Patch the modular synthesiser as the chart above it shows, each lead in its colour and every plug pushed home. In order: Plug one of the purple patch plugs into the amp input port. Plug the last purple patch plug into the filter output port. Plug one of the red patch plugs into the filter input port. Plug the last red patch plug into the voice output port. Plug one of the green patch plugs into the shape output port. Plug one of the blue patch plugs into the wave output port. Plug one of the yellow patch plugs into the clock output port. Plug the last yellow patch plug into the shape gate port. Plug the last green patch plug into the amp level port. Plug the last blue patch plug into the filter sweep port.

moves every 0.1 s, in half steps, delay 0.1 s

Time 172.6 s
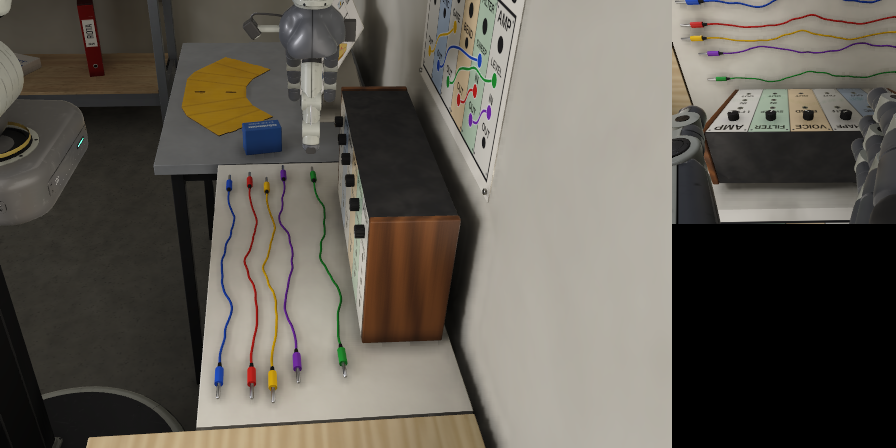C534 R493617507500600500498500600152t500408676i530590678m500590678r470590678e403509491

hold
Ri500503499r500503499
Ri500513494r500513494
Ri500520490r500520490
Ri500528483r500528483
Ri500522485r500522485
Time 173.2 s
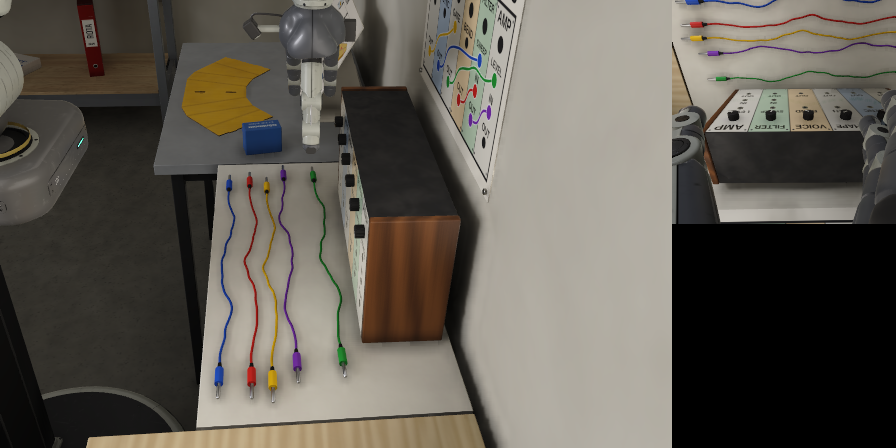C534 R493617507500600500498500600152t500408676i530610669m500590678r470610669e403509491

Ri500512491r500512491
Ri500506494r500506494
hold
Ri500503497r500503497
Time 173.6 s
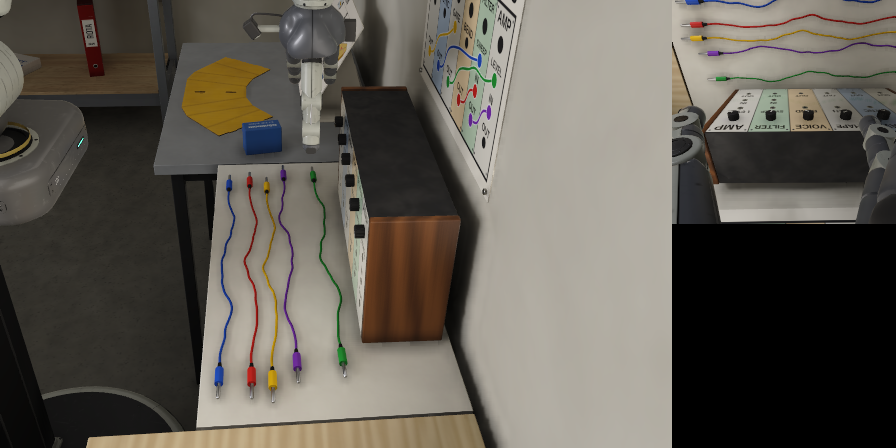C534 R493617507500600500498500600152t500407676i530621660m500590678r470621660e403509491

Ri500503497r500503497
R498506496498500500500i500503497r500503497
R493516490494502502500i500503497r500503497
R489528483492504504500i500503497r500503497e510504495
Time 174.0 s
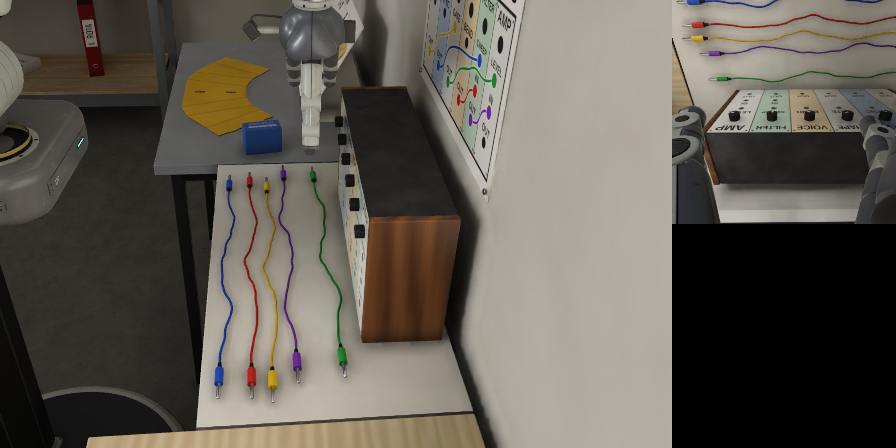C534 R492619506500600498499502600152t500407676i530619662m500590678r470619662e403510491

R485536477490504505500i500503497r500503497e515506491
R481544471486506505500i500506495r500506495e516506491
R480550469482506503500e518508491
R476556467480504503500e521510487
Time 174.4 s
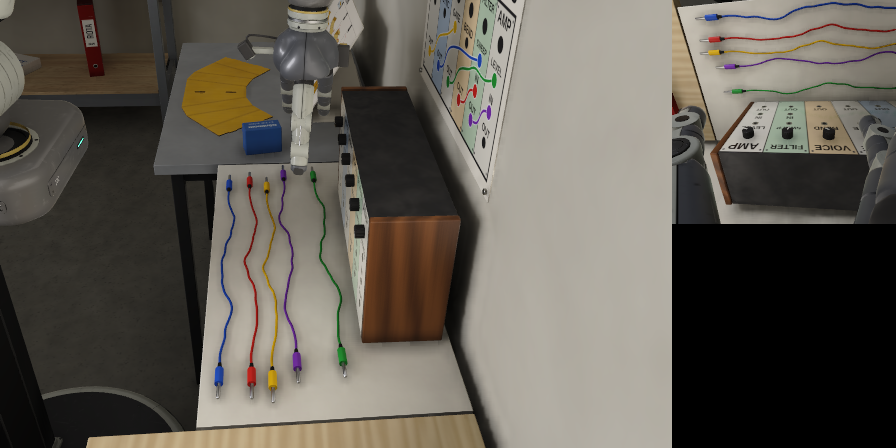C534 R488628499496599487503513599152t500407676i530621660m500590678r470621660e407511489

R474558465480504503500e523510483
R474558463480504501500e525510481
R474560467482502497500e525512479
R473562473484498495500e523514475
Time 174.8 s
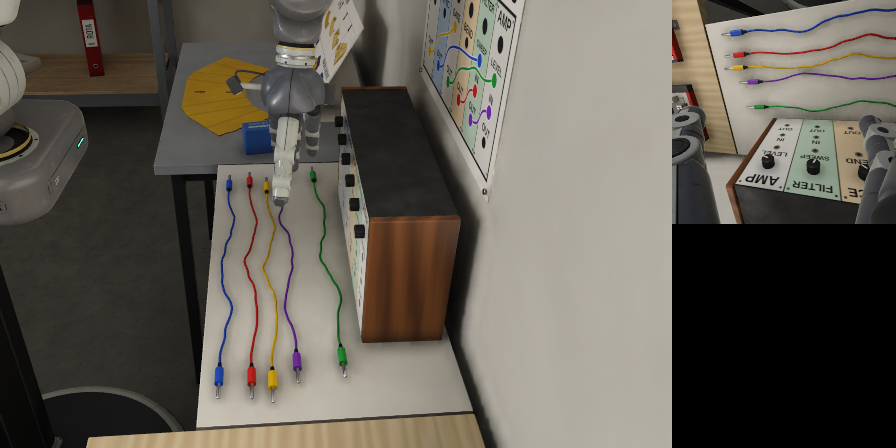C534 R483642491495596473505527596152t500407676i530624657m500590678r470624657e413514485

R475560479484496493500e524516471
R477556485488496491500e524518467
R478554495493494490500e522516463
R480550505499492486500e520516461
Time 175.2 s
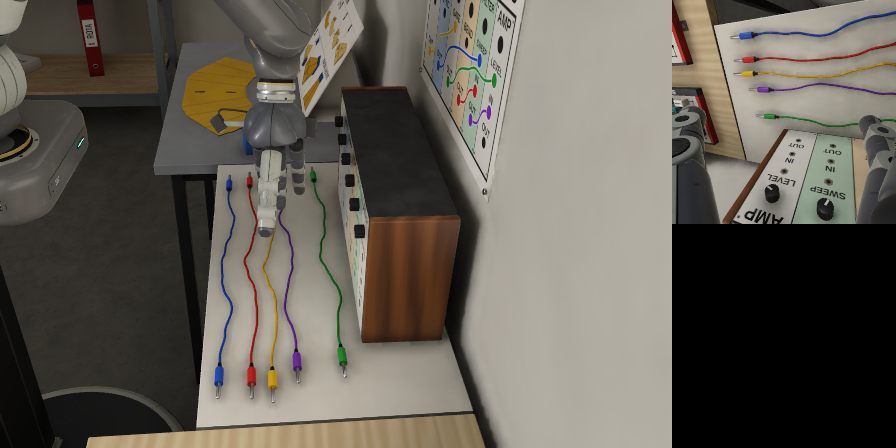C534 R477655488501593464504536593152t500407676i530624657m500590678r470624657e418518478

R481546517503492484500e516516459
R481542527507492484500e514518459
R482536537513490483500e510518456
R482528545517490483500e506516454
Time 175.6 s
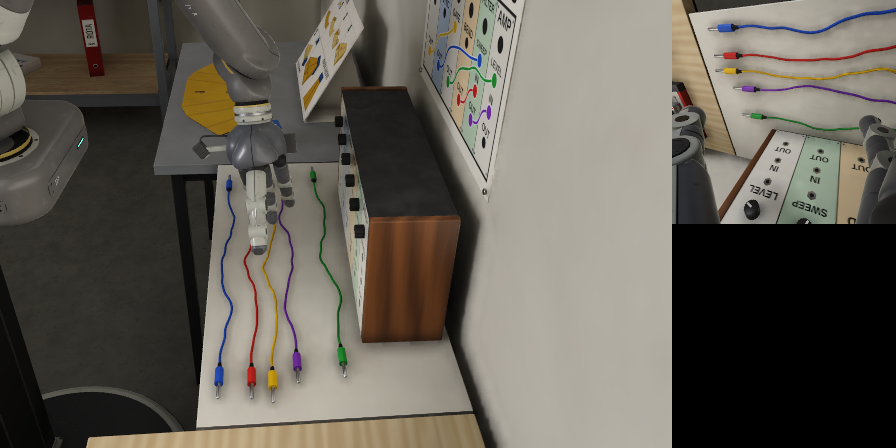C534 R474664494515594470502530595152t500407676i530624657m500590678r470624657e422522469

R481520549519490485500e506516456
R481514553521492485500e502516456
R481508555523492485500e500516458
R479504555525492487500e498514460
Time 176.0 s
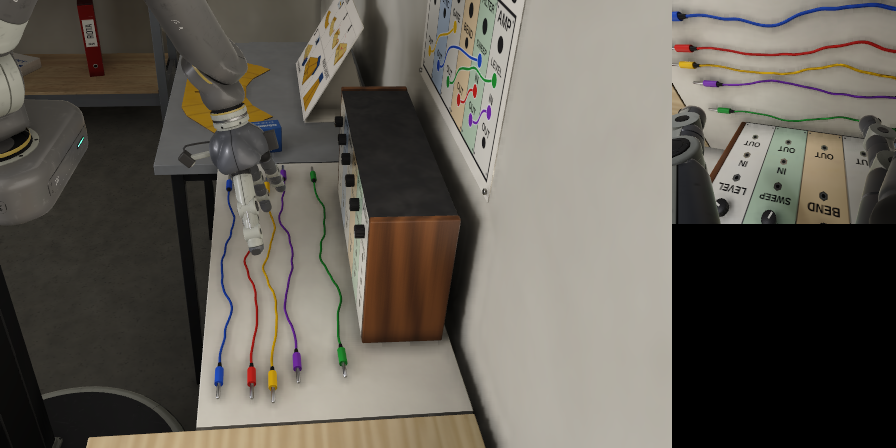C534 R470667506528595485499516599152t500407676i530624657m500590678r470624657e423526459

R479498553523494489500e496514464
R482494547520494491500e496514468
R484492541518494493500e495510472
R486492535516496495500e497510476
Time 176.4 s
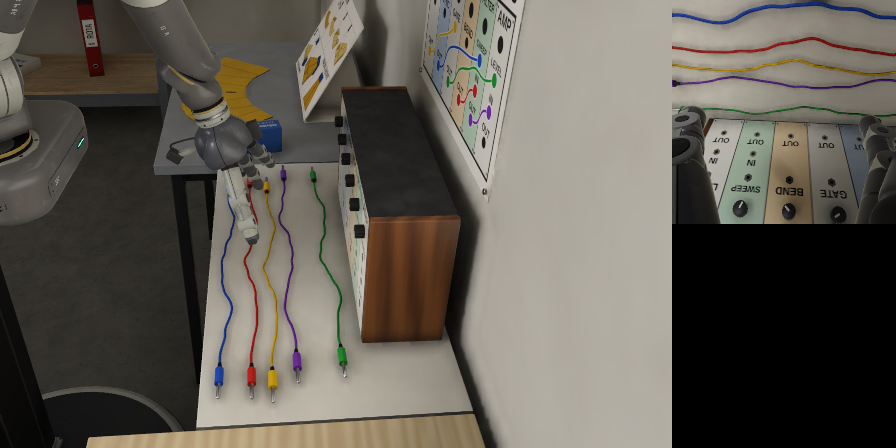C534 R466666517535594502495500600152t500407676i530624657m500590678r470624657e422528453

R489494525512496497500
R493496518508496498500
R495498510506498498500
hold
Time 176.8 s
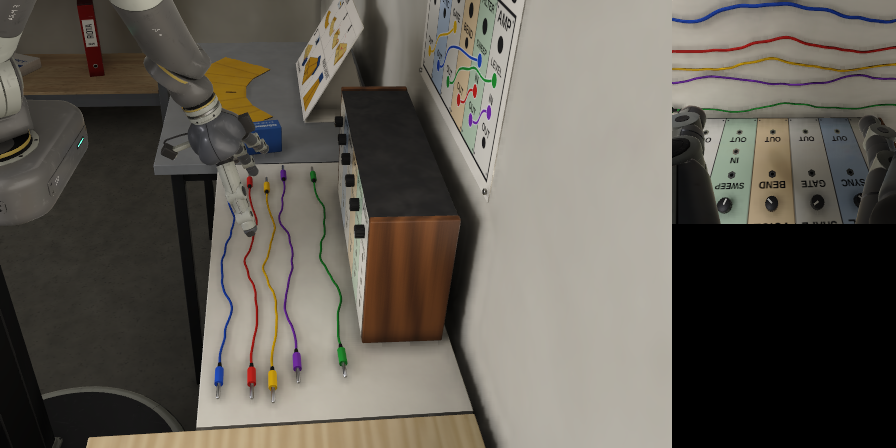C534 R464665522537593509493493600152t500407676i530624657m500590678r470624657e422529450

hold
R500500498500502500500t500501500m500499500
R501504482498512504500t500509500m500491500
R500508464498522506500t500512500m500488500
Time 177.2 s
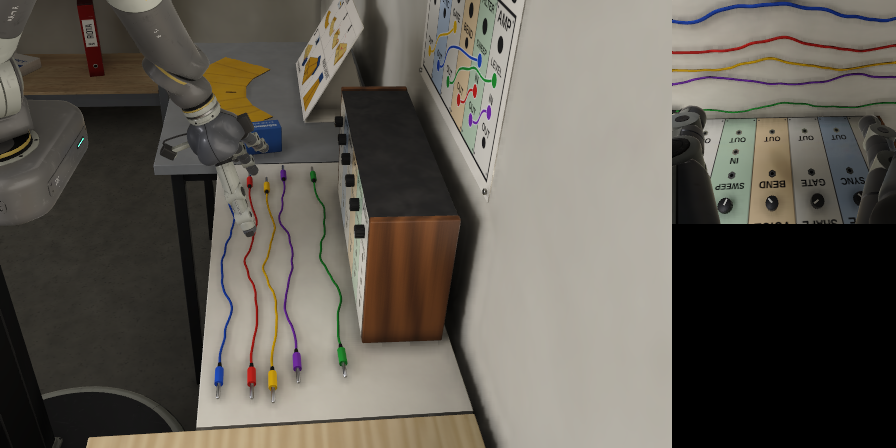C534 R464666520536593507497494600152t500410676i530624657m500587679r470624657e422529450

R499514444497536510500t500511499m500489499
R498518426495546514500t500509499m500490499
R498518418495550514500t500507500m500489500e495510478
R498520416495554514500t500507500m500488500e496514470
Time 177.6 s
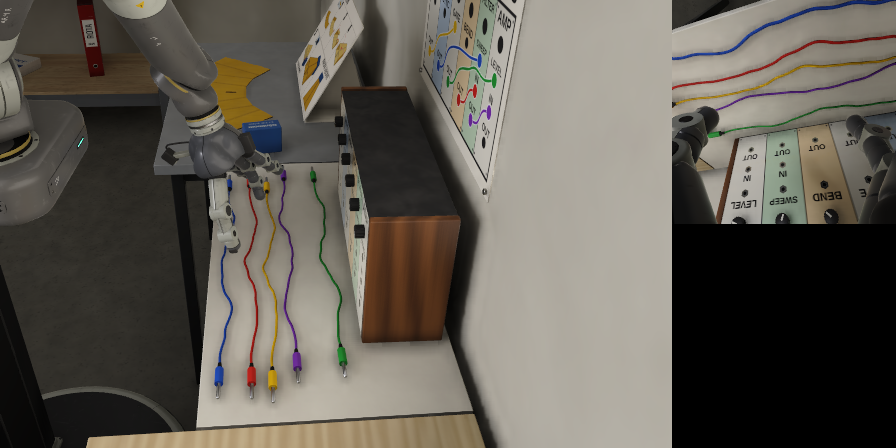C534 R464669505528596494530497595126t500423676i530624657m500572678r470624657e420530446

R498520414497554516500t500507500m500488500e494516470
R499520414499554516500t500507500m500488500e492516466
R498520414501554516500t500507499m500488500
R498522414503554516500t500508499m500488500
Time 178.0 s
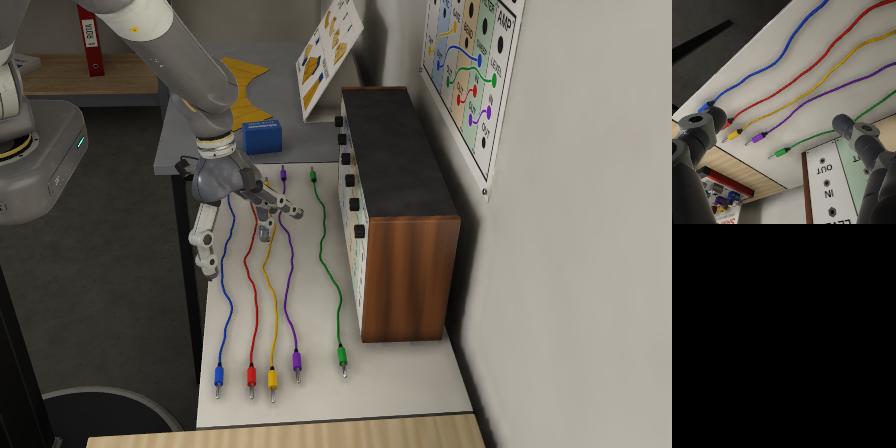C534 R463674485512598486567503575104t500431676i530624657m500558678r470624657e418534438

R499522414505554514500t500509500m500488499
R499520414505554514500t500509500m500488493e477528451
R499520414505552512500t500510500m500488488e475532449
R501520414507552512500t500510500m500487484e473532450
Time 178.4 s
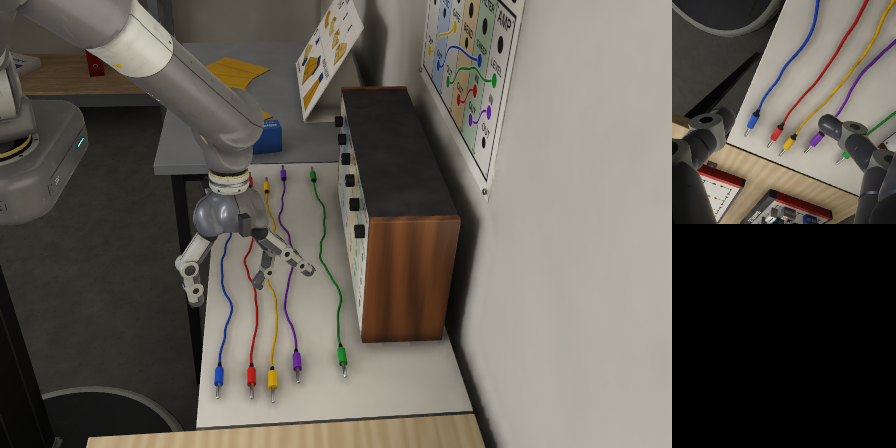C534 R462679466495599489591509541078t500440676i530624657m500541672r470624657e413540427

R500520418509552511500t500510500m500490489e472532452
R500524426510546509500t500509498m500497494e476536457
R504536454506528506500t500512491m500498498e498538470
R509542484t500512487e519536485
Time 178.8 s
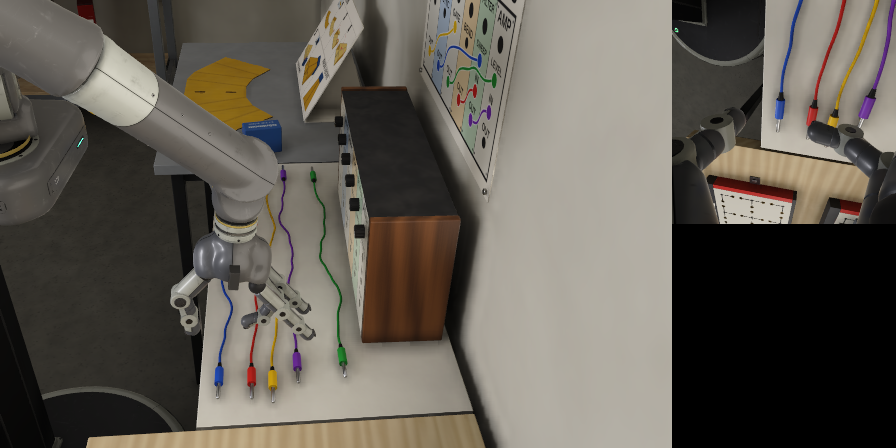C534 R462685451486599499598514511057t500452674i530624657m500533660r470624657e409549417

R508528500498502500500t500512484
Rt500509493m500497499
Rt500505502i500497502m500489496r500497502
Rt500497503i500500499m500500501r500500499
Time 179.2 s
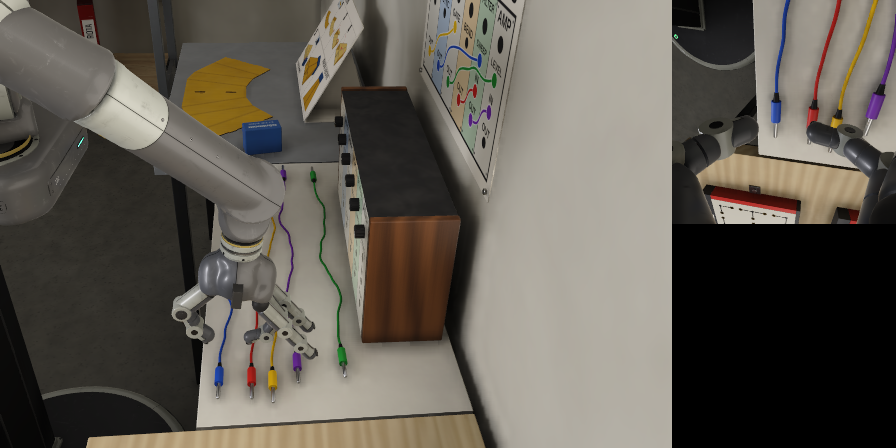C534 R463688451486599499599514509040t500465661i530624658m500529659r470624658e411551417

Rt500499496i500501499m500503501r500501499
Rt500501495
R500506500500498504500t500500498m500499499
R500520500499498510500t500504500i500494505m500491496r500494505
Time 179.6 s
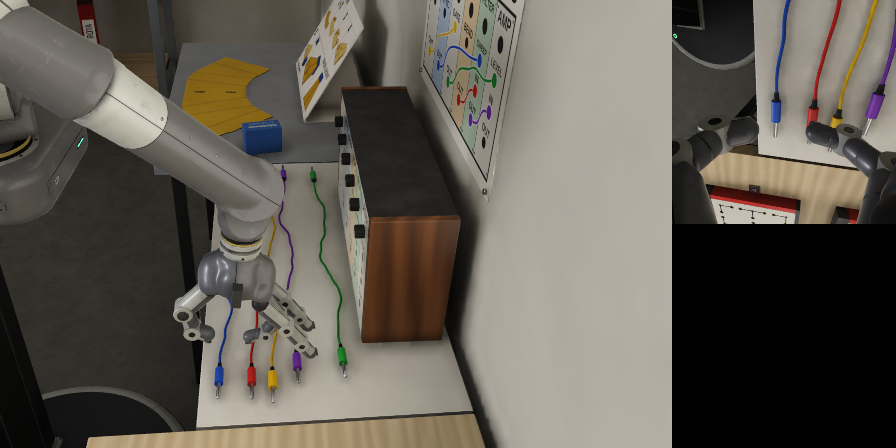C534 R463689451485599498598515510043t500465659i530625657m500531660r470625657e412552417

R500532500499500512500t500499500i500499500m500499500r500499500
R500534500t500503497i500496503m500496499r500496503
R500532500t500500499i500504497m500506503r500504497
R500530500i500503498r500503498
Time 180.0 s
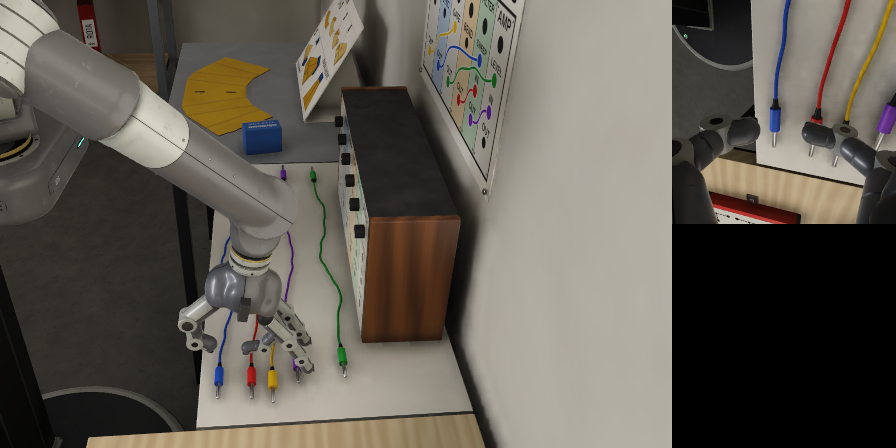C534 R463696450479598498597521510037t500467658i530622659m500527659r470622659e418558417

R488522499m500505501
R468510498m500502500e485502489
R472486499
R496458502496500498500
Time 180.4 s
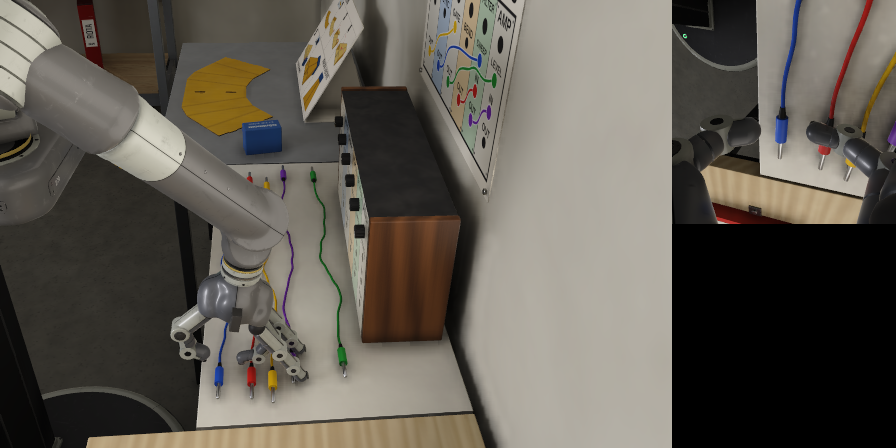C534 R458698450480598498597520510042t500466658i530625657m500531660r470625657e416558416

R531454512486506491500
R565470525473516479500e541464554
R582486532463520472500e568476572
R588492535462520470500e580486584
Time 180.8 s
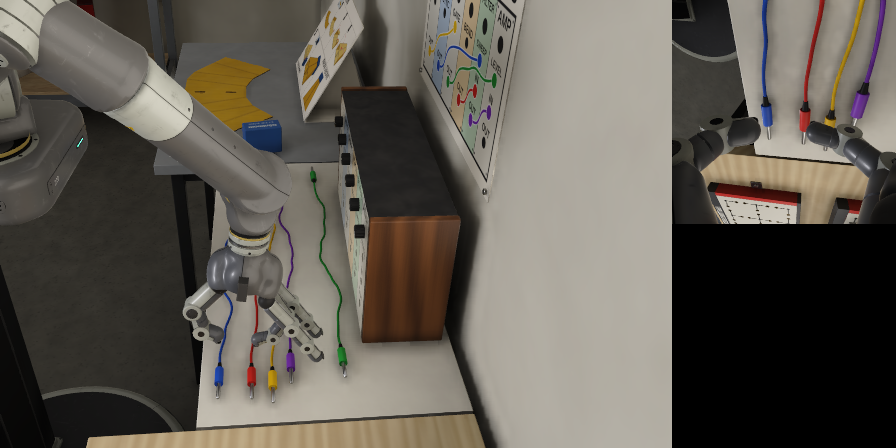C534 R471691454492598481600508498042t500466658i530625657m500531660r470625657e423550427

R578494532465518472500e574496580
R559494525473514479500
R535498514483508487500
R516500505492502494500
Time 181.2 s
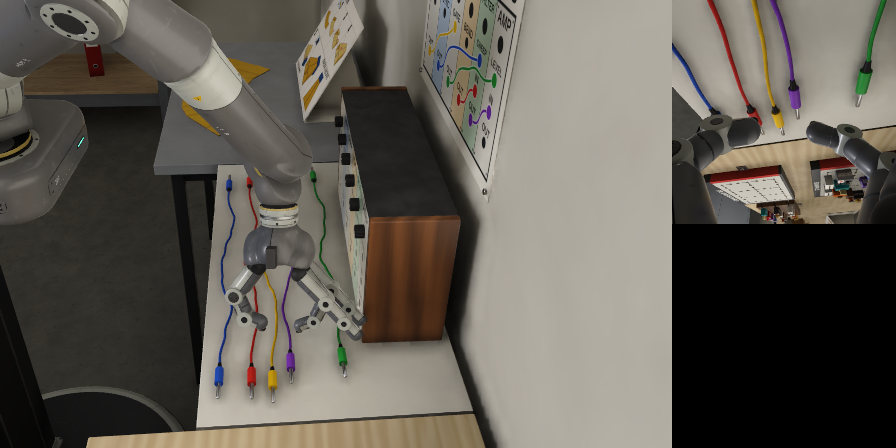C534 R484690459504593462599491486042t500466658i530625657m500531660r470625657e436550441

hold
hold
hold
R490506497500490498500t500506500m500495500
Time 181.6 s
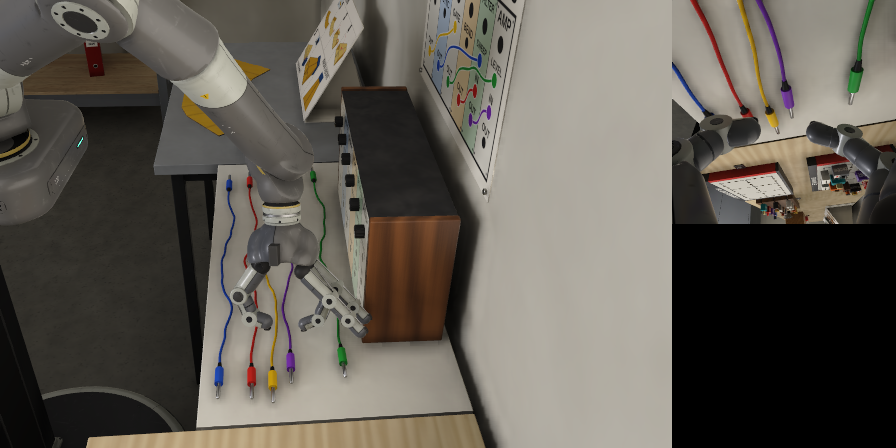C534 R485690459505592462599490487042t500466658i530625657m500531660r470625657e436550441

R482512495500478496500
R480518495500466496500t500506500m500495500
R488522495500460496500t500504500m500495500
R504524496502456494500m500495500
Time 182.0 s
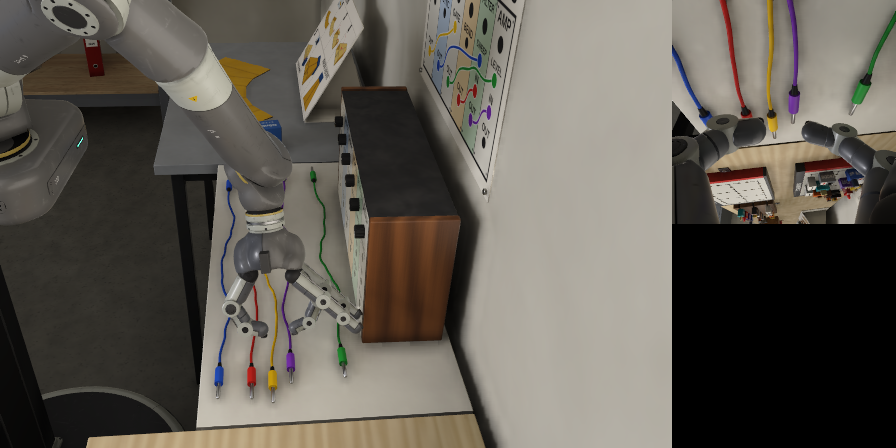C534 R482694458516592464599487511030t500472658i530625657m500526660r470625657e435549440

R520524497502458494500t500502500m500495500e495514480
R522528497500466494500t500503500m500495500
R518530499500476496500t500504499m500495500
R510532501m500495500
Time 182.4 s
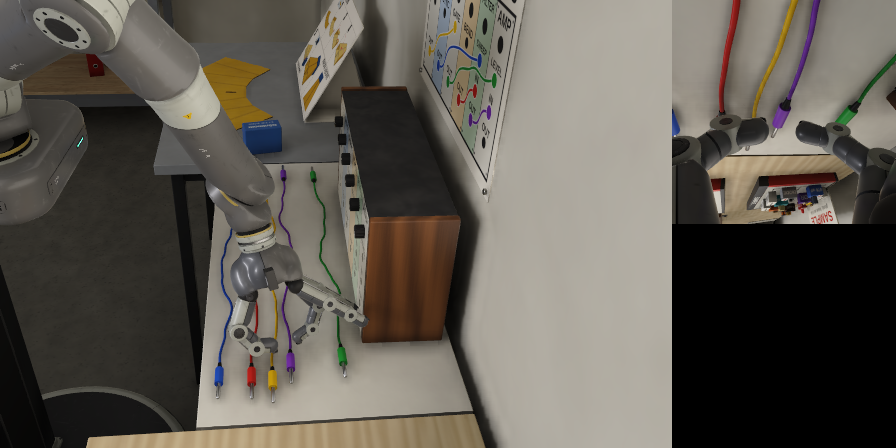C534 R486700458528591471592483536021t500475658i530625657m500520660r470625657e435553436

R504530500500498498500t500504499m500495500
R498520500t500504500m500495500
Rt500504500m500495500
Rt500504500m500495500
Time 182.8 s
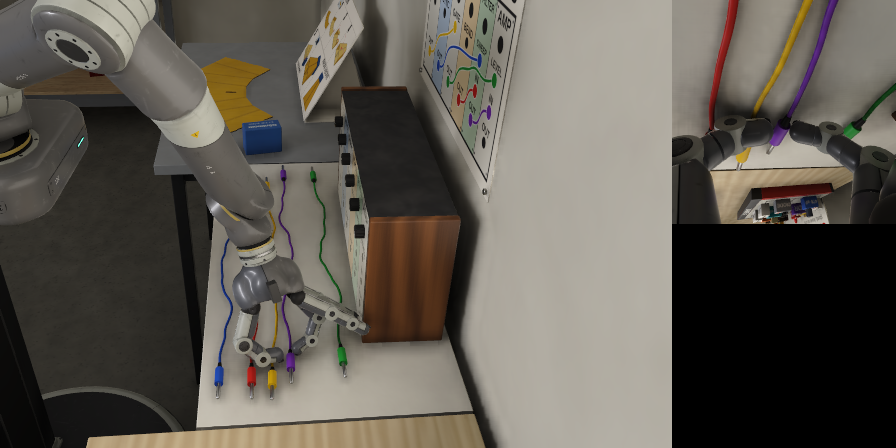C534 R486704458529591471591483537012t500479658i530625657m500514660r470625657e437556436

Rt500504500m500495500
Rt500504500m500495500
Rt500505498i500498502m500491495r500498502
Rt500504498i500496503m500492496r500496503
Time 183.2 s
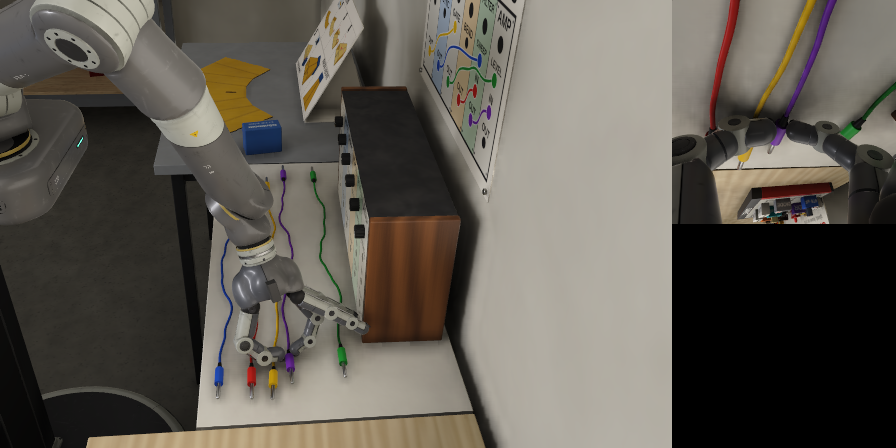C534 R486704458529591471591483537006t500481658i530625657m500511661r470625657e437556436

Rt500505497i500495504m500492495r500495504
Ri500496504m500491495r500495504
Rt500506497i500493505m500490495r500493505
Ri500493505m500489494r500492506
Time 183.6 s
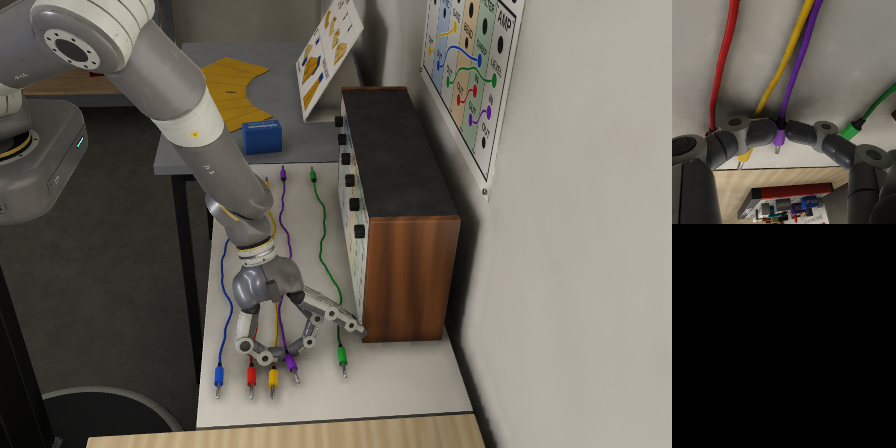C534 R486704458529591471591483537006t500481658i530619662m500511661r470618662e437556436

hold
R502498500t500508496i500495503m500488493r500495503
R500478500
R496454500500498500500i500496503m500486492r500497502
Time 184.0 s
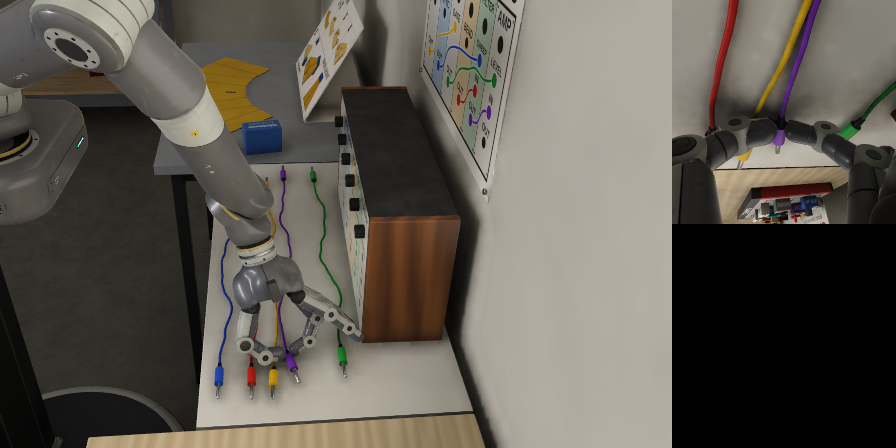C534 R486702458529591471591483537006t500481658i530611667m500511661r470610668e436555436

R480438503500488502500t500509495i500497503r500497502
R468436506500476502500t500510495i500496503m500485491
R467448514498462502500m500484491r500497502
R475464525498452504500
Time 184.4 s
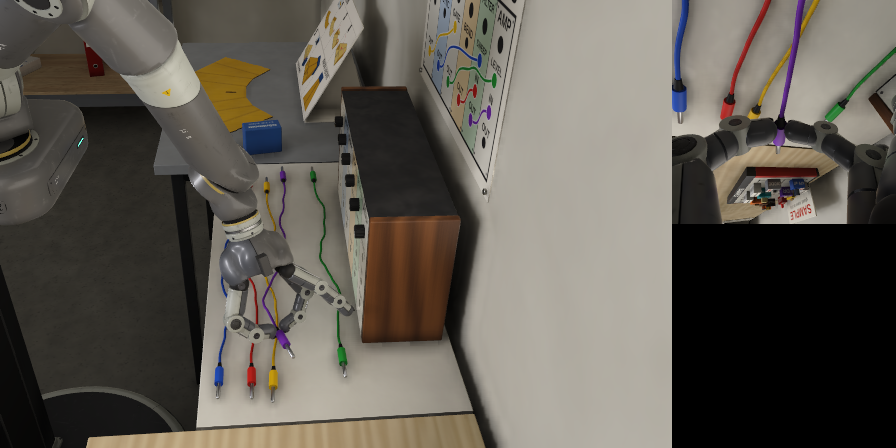C534 R481689460533591476583484553006t500481659i530607670m500511661r470608669e426540438

R496474534498448504500t500511494i500498501m500483490r500497502
R516474535498448504500t500512493i500497501m500482489r500497502
R524474533498446504500
R524474531496446502500t500513492i500497501m500481487r500497502
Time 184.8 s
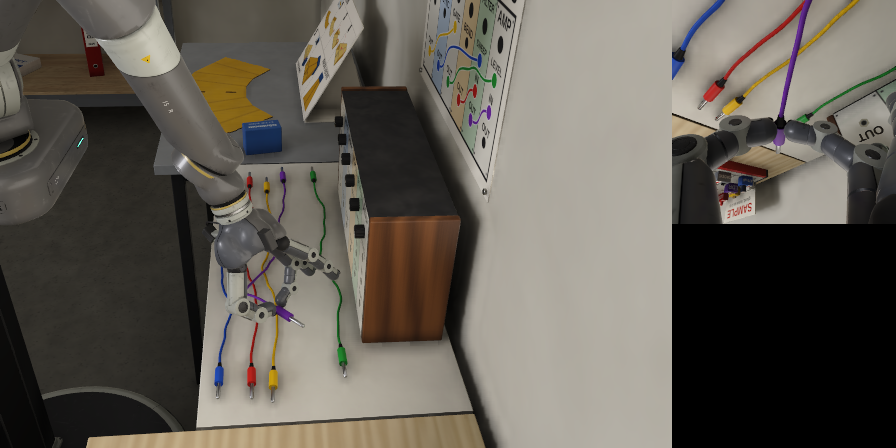C534 R483683468538592489555488583006t500481659i530604672m500510661r470604672e422533443

R524474531496448502500
R526472531498448502500t500514492i500497502m500480487r500497502
R524472531498448502500t500514491m500479486r500497501
R525476529496450502500i500497502
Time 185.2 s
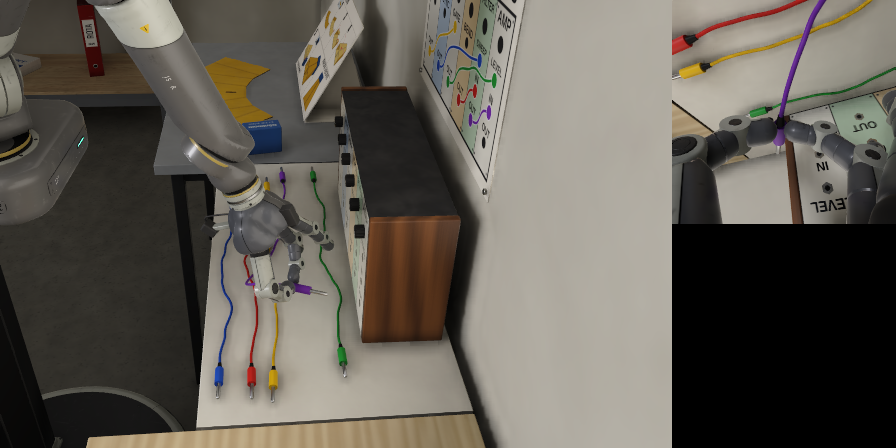C534 R488677475538592502517491598006t500481659i530601673m500510661r470601674e420526453

R529494528496456500500t500515491i500497502m500478485r500497501
R533512524498466500500t500515490i500497502m500477484r500497501
R529530512500482500500
R524536503t500516490i500497501m500476484r500497502
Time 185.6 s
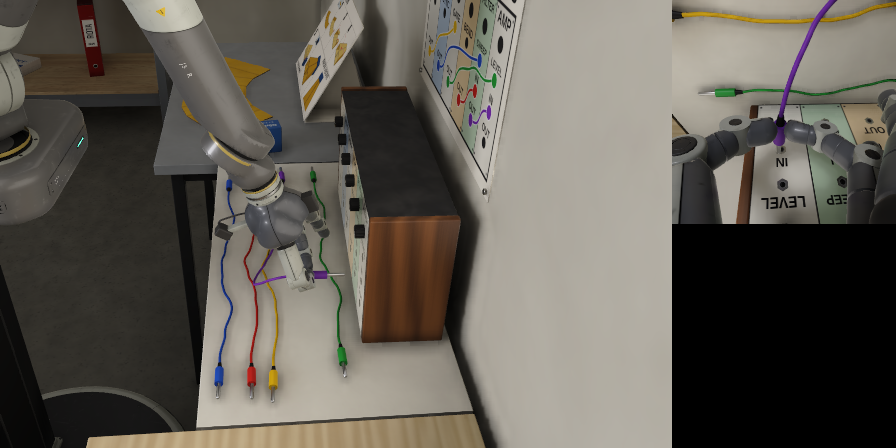C534 R495679480537593510491493599006t500481659i530598675m500510661r470598675e426527459

R512524501500500500500
hold
hold
hold
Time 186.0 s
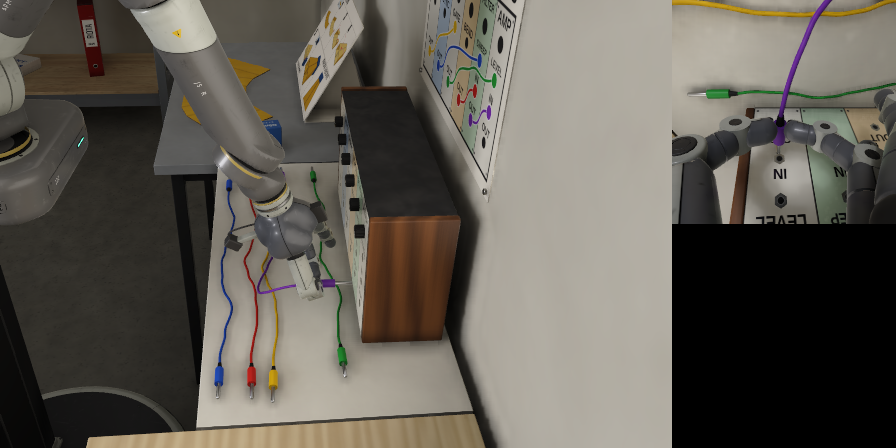C534 R496682480537593510491493599005t500481659i530595676m500510661r470596676e428531457

hold
hold
hold
hold
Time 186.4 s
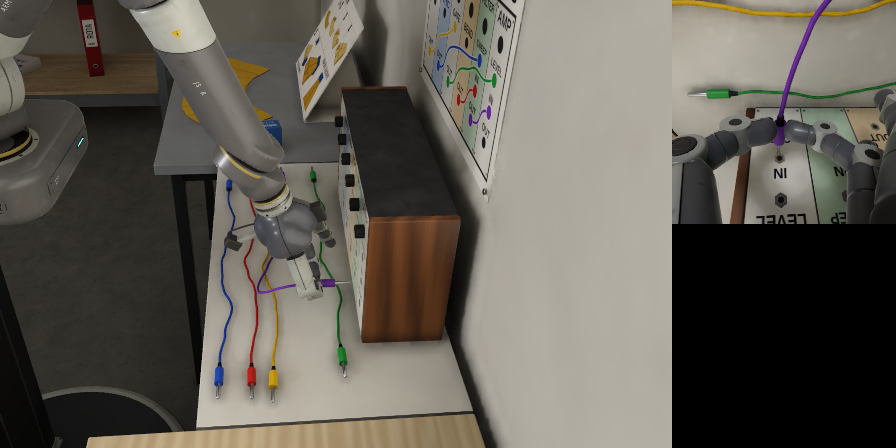C534 R496682480537593510491493599005t500481659i530595676m500510661r470596676e428531456

Re495506482
Re492512466
Re492514460
R500500500e490518455
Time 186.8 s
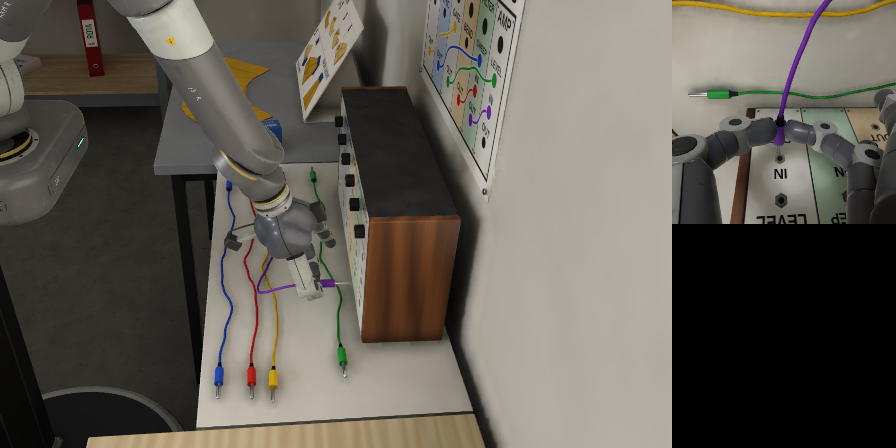C534 R496682480537593510492493599005t500481659i530595676m500510661r470596676e427533451

Re489522449
Re487526447
Re485530443
Re485534441
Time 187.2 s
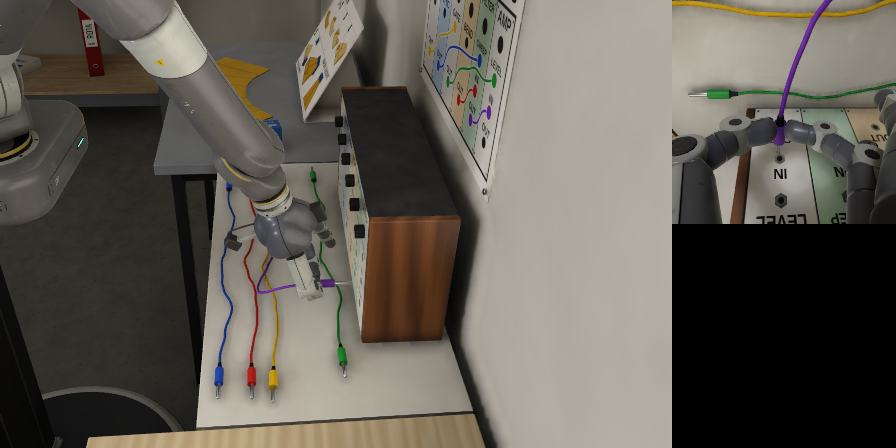C534 R496682480537593510492493599005t500481659i530595676m500510661r470596676e424538439

Re485538441
Re483544441
Re483548441
Re483552443
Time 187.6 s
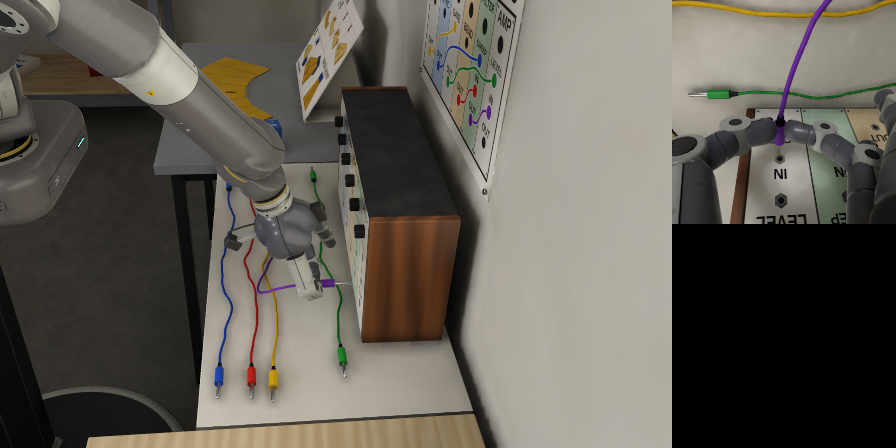C534 R496682480536593510492493599005t500481659i530595676m500510661r470596676e420547426

R500500500e481556445
Re481560447
Re484552457
hold
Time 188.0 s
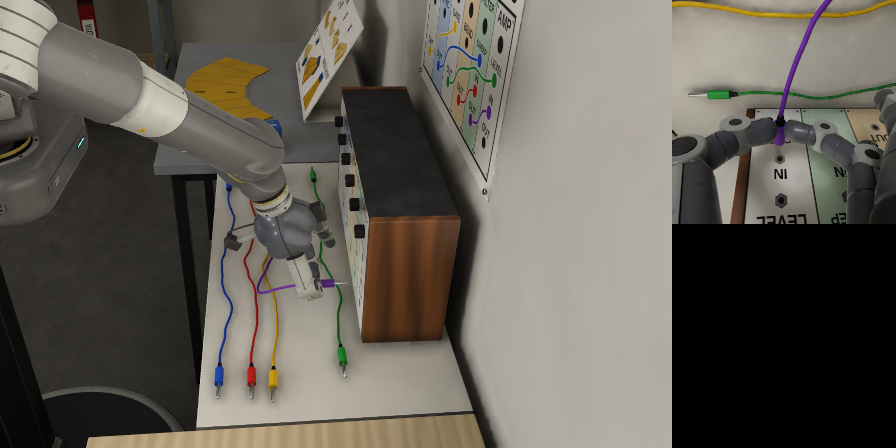C534 R496682480537593510491493599005t500481659i530595676m500510661r470596676e416560415

hold
hold
hold
R512498501500498500500
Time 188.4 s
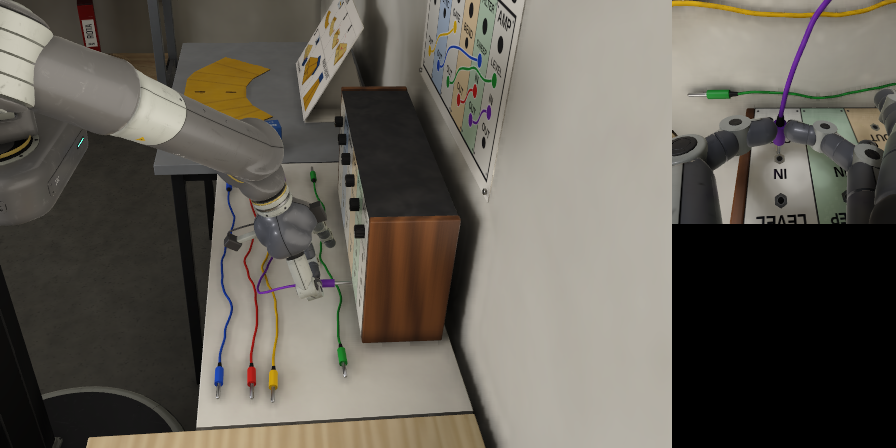C534 R496682480537593510492493599005t500481659i530595676m500510661r470596676e416560415

R522498503500498502500
R522498505
R518498503500498502500
R516498501e508508500
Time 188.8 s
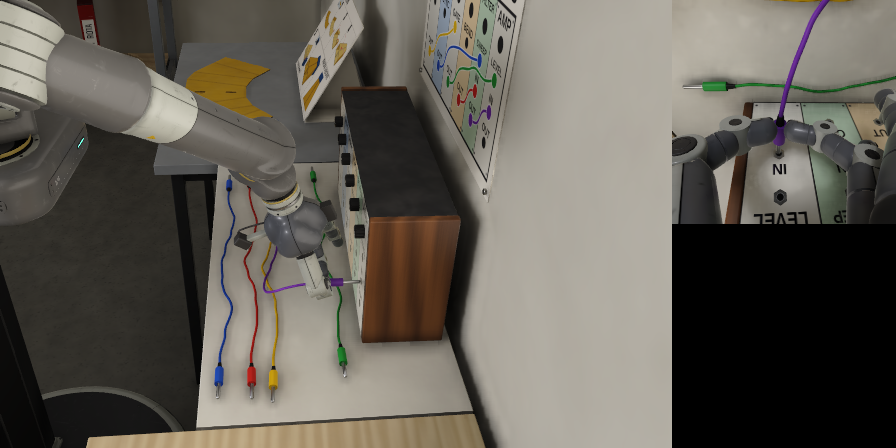C534 R501682481535593510490493599005t500481659i530595676m500510661r470596676e419560417

R516500501
R518500503
R518500503
R516500501500498498500
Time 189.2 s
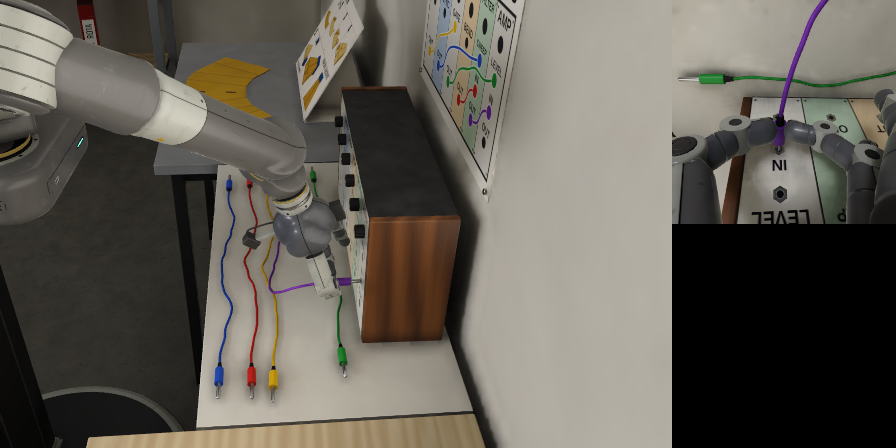C534 R504682481535593510490493599005t500481659i530595676m500510661r470596676e421562417

hold
hold
hold
R502500500500500500500t500512492i500499500m500482488r500499500
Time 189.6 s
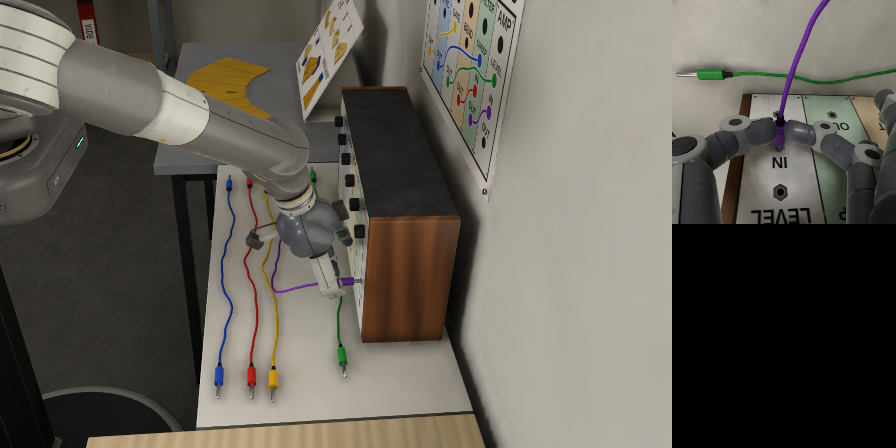C534 R504682481535593511489493599005t500481659i530595676m500510661r470596676e421562417

R500500500t500504498m500493497
Rt500499500i500501500m500501500r500501500
R498500500t500498500i500501500m500502500r500501500
R488504497500498498500t500496500m500504500
R480508495500496496500t500495500m500505500
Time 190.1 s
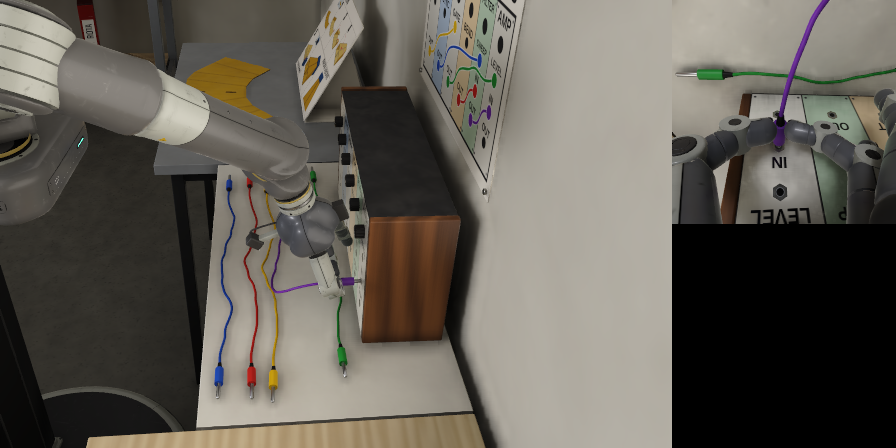C534 R504682481536593511489493599007t500480659i530596676m500511661r470596676e420562417

R484506497t500499500i500514492m500506500r500514492
R494502500t500502499i500517491m500504499r500517490
Ri500517490r500516490
Ri500515489r500515489
